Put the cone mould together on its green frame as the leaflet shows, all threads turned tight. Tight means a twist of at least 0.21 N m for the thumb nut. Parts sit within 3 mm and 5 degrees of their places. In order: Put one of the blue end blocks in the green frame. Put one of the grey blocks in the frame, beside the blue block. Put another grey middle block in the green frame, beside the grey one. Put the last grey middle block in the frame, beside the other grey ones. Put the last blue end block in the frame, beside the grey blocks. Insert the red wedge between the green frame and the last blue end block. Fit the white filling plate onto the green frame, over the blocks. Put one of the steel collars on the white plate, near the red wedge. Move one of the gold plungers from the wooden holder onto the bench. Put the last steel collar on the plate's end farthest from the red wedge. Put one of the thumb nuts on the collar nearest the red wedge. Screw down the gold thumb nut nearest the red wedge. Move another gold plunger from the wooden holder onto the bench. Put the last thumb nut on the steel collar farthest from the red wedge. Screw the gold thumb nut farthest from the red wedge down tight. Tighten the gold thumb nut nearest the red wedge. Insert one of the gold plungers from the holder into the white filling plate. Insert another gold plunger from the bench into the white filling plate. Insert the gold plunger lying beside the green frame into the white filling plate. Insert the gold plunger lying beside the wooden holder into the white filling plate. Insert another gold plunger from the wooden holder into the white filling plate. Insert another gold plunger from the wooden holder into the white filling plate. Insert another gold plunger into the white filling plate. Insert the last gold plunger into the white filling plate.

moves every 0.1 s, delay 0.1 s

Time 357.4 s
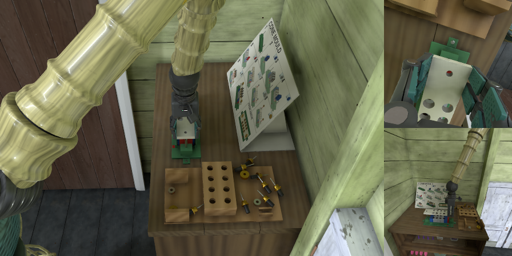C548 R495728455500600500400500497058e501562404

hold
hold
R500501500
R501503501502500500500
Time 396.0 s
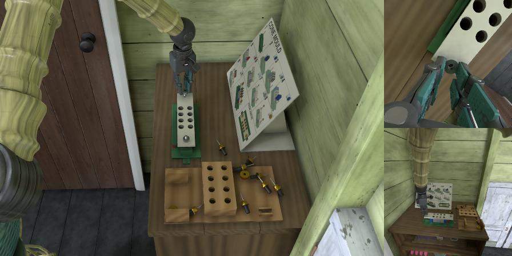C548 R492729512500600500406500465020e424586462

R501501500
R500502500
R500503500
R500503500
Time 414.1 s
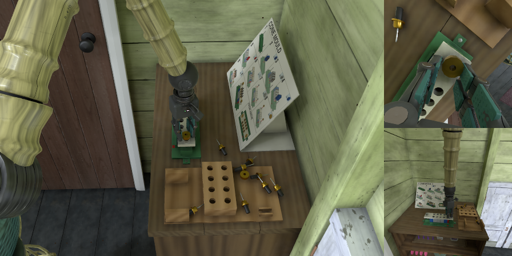C548 R494732459501600500407500464031e447565447

R513499469
R513499483
R506500505e501504502
R496500527e478508514
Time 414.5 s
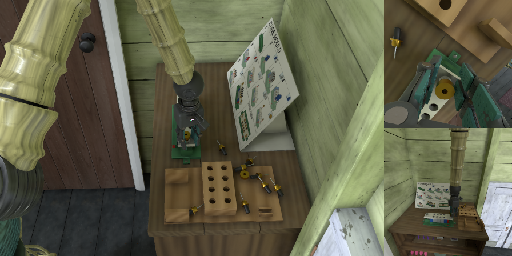C548 R497732450500600500407500464033e456562442

R490500534
R490500523
R496499501
R506499478
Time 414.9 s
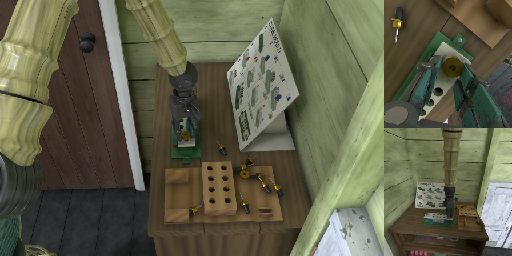C548 R494732459501600500407500464031e446565447

R513500469
R513500482e525496488
R506500504
R497499527
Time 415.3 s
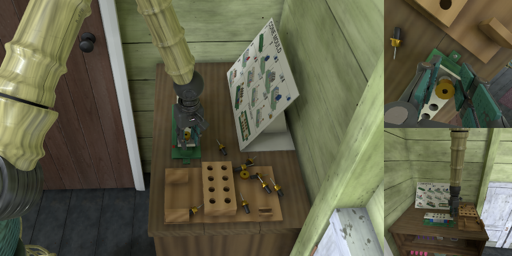C548 R497732450500600500407500464033e456562441

R490500534
R490499523
R496499500
R506499477e525490485
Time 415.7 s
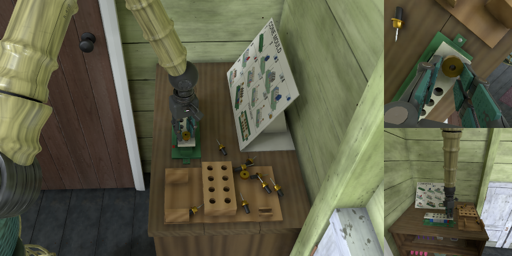C548 R494732459500600500407500464031e446565447

R512500469e536490480
R513500483
R507500505
R496499527
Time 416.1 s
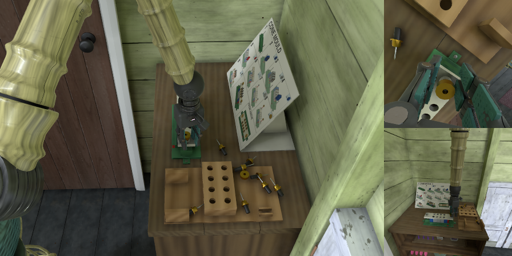C548 R498732450500600500407500464033e456562441

R490499535
R490500523
R496500501e501496497
R507499477
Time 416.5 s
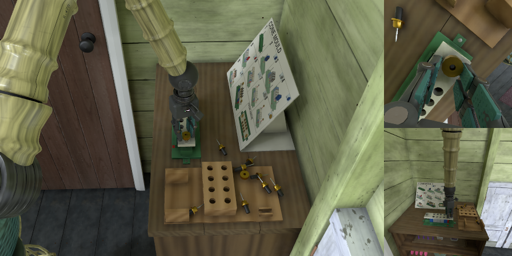C548 R494732459500600500407500464031e446565447

R513499469
R513499483
R506500505
R496500527e477510515
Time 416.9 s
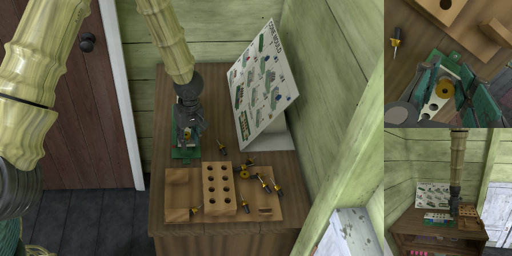C548 R497732450500600500407500464033e456562442

R491500534e469509517
R490500522
R496500501
R506499478
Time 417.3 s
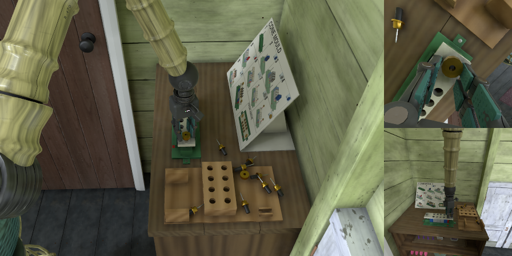C548 R494732459500600500407500464031e447565447

R511499469
R510499481
R506500496
hold
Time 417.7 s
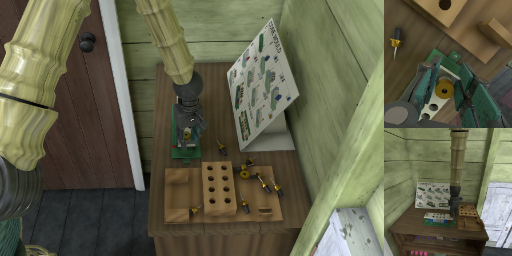C548 R497732449500600501407500464032e455562442

hold
hold
hold
R501492501500500500504e496494498
